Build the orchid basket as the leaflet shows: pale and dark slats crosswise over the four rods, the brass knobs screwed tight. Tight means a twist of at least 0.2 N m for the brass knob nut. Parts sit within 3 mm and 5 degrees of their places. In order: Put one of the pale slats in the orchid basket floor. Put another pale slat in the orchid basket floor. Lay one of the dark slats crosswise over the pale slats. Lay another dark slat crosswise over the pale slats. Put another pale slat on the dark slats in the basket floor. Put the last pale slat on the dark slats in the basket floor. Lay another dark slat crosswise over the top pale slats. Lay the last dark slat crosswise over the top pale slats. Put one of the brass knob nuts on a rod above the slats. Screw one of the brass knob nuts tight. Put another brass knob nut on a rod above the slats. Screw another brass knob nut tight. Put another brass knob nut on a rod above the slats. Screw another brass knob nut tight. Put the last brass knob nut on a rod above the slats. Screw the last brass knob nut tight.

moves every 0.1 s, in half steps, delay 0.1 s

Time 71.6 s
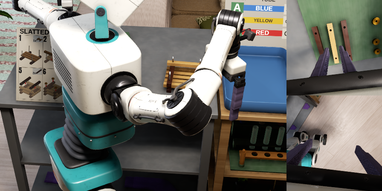C537 R556712526500600500545500411128e525665460 L415778751500600500512500401030e384704683

L500554500e503504503
L502532501500498500500e507506505
L500514500e503504503
hold
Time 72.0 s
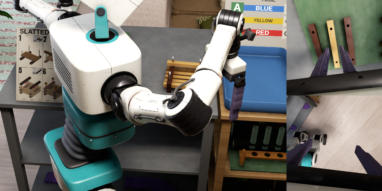C537 R556712526500600500545500411128e525665460 L414788751500600500514499401030e385705684

hold
hold
L500512500
L500524500
L500536500
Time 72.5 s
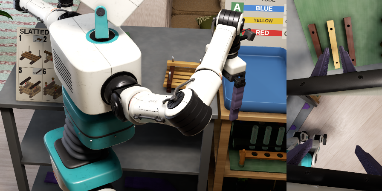C537 R556712526500600500545500411128e525665460 L414789751500600500514500401030e386705684

L502542501
L502534501
L500520500
L500508500
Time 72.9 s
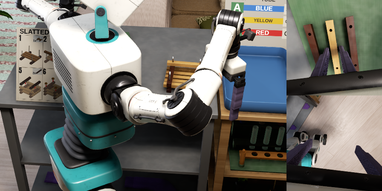C537 R556712526500600500545500411128e525665460 L414797752500600500514500401030e388706686

hold
hold
L498500499500500500470
hold
hold
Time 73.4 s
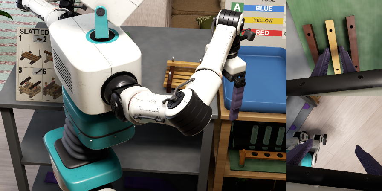C537 R556712526500600500545500411128e525665460 L414798752500600500514500401030e388706686

hold
hold
hold
L500484500
L503464499
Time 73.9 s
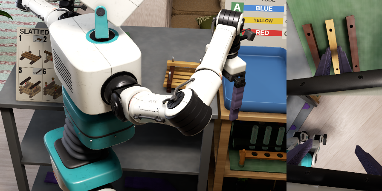C537 R556712526500600500545500411128e525665460 L414798751500600500514500401019e388706686

L503436497502502501500
L508414495e484498486
L525408484500504500500e486500491
L545418470497506501500e489496494
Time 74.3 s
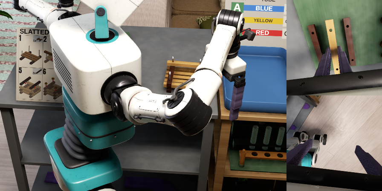C537 R556712526500600500545500411128e525665460 L415785751500600501513501401019e384705683

L566446454497506501500e497498497
L582472445498506499500
L590490441498506499500
L590498439498506499500
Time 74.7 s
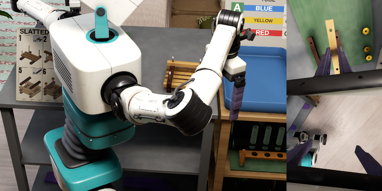C537 R556712526500600500545500410128e525665460 L428772742500600501508501400019e383704682

L591500437498506499500
L590500439498506499500
L590500439e528504527
L590500439499504497500e535506528
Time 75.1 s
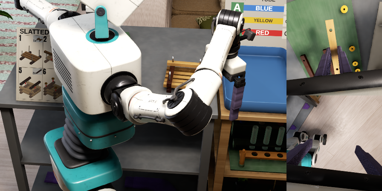C537 R556712526500600500545500411128e525665460 L448772729499600500504500400019e387703685

L588500439499506497500e540504530
L588500440500506500500
L588500440500506500500
L590500439498506499500
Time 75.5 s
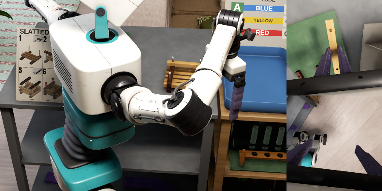C537 R556712526500600500545500411128e525665460 L470772714499600501500501400019e400704694

L588500439498506499500
L588500440501506498500
L588500440501506498500
L590500441498506499500e588500526
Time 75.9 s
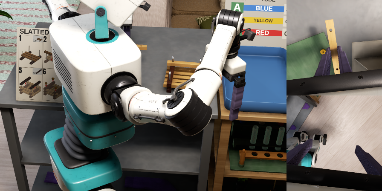C537 R556712526500600500545500411128e525665460 L487772702499600501496501400019e412705700

L590500441498506499500e595496520
L590500441e597496514
L588500439501504498500e598500506
L588498440501506498500e598500500
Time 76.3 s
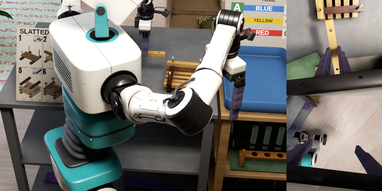C537 R556713526500600500545500411128e525665460 L506772689499600500492500400019e433704704

L588498440501506498500
L588500440499506497500
L588502440498506499500
L585502442500506500500
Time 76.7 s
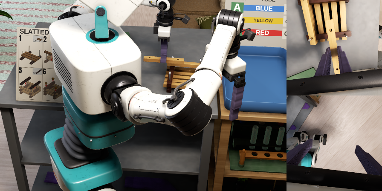C537 R556712526500600500545500411128e525665460 L525772676499600500488500401019e455705702

L574506448501504498500
L559510460501504496500
L539514476
L519516488
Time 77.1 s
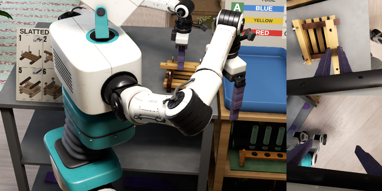C537 R556712526500600500545500411128e525665460 L541773665499600501484500401019e473706696

L506510496498500499500
hold
hold
hold
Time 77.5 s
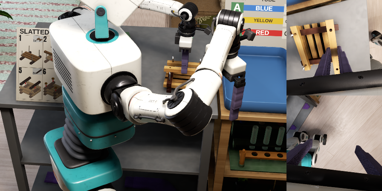C537 R556712526500600500545500411128e525665460 L544776663500600500484500401019e476707694

L500502500
L502506501
L501510503
L499512502
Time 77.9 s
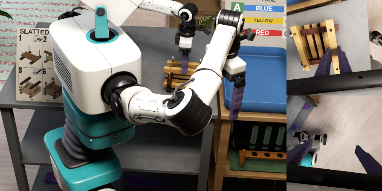C537 R556712526500600500545500411128e525665460 L544776664500600500484500401019e476707694

L500512500
L500510500
L500510500
L500512500
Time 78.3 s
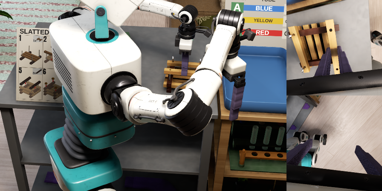C537 R556712526500600500545500411128e525665460 L544779664500600500484500401019e476708694

L500512500
L500510500
L500508500
hold
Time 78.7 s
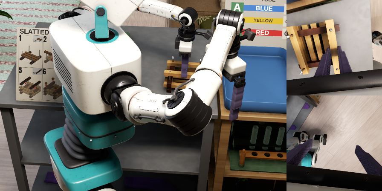C537 R556712526500600500545500411128e525665460 L544781664500600500484500401019e476709694

hold
hold
L498514499
L498528499
L500530500
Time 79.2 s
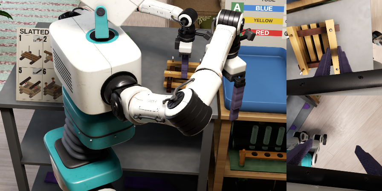C537 R556712526500600500545500411128e525665460 L544783664500600500484500401019e476710694

L502524501500500500511
L501514498
hold
hold
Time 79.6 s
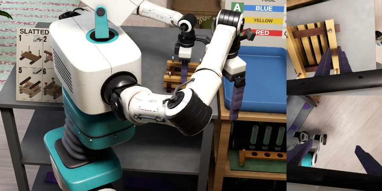C537 R556712526500600500545500411128e525665460 L544788664500600500484500401020e476712694

hold
hold
L500482500e499484502
L499464502
L491438507
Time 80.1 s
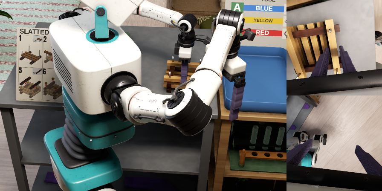C537 R556712526500600500545500411128e525665460 L544787663500600500484500401030e476711694

L476424514
L448440532
L423468548
L410488559
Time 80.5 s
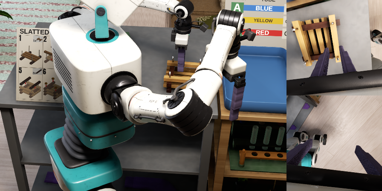C537 R556713526500600500545500411128e525665460 L538773667500600500484500401030e469705698

L410496561499496502500
L408500558499494502500
L408502558499494502500
L408502558501492503500
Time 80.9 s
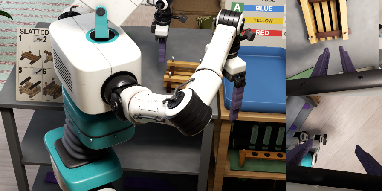C537 R556712526500600500545500411128e525665460 L519771680500600500486500401030e447705704

L408502558501492503500
L408500558500492500500
L408500558500492500500
L408500558499494502500
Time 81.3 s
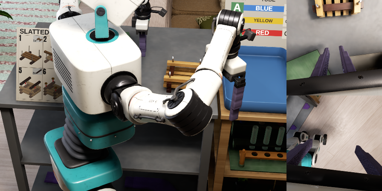C537 R556712526500600500545500411128e525665460 L496772694501600500493500400030e418704702

L410500559499494502500
L410500559501492503500
L408500558501492503500e426500464
L408500558500492500500e431502462
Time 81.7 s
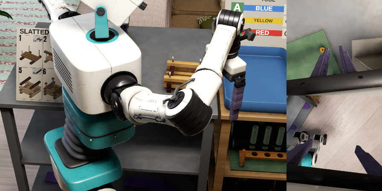C537 R556712526500600500545500411128e525665460 L479772706500600500497500400030e404704696

L408500558500492500500e437502462
L410500559502492501500e447500464
L410500559501492503500e455500466
L408500558499492502500e461500467
